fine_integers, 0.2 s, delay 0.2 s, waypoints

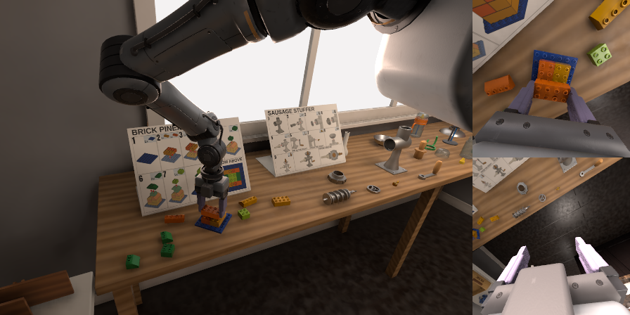R 428 -346 544, 0 0 -100, 0 -100 0, 94. L 358 380 60, -1 0 -100, -43 -90 0, 62. Base. Camera -302 386 595, 88 -10 -46, -9 -99 5
42825,-34573,54437,-31415,8,1,9400,35754,37960,5971,30613,-6942,-92,6235,0,0,0

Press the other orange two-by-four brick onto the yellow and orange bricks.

42828,-34580,54410,-31413,1,4,9400,35765,38020,5104,30624,-6824,-86,5247,8,-32,2
